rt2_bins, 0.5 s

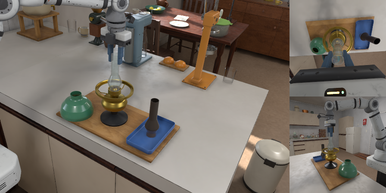R 562 -228 298, -1 0 -100, 0 -100 0, 33. Base. Camera -213 -781 734, 75 39 -53, 51 -86 8

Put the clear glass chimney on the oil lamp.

0 128 128 127 128 128 128 108 128 128 128
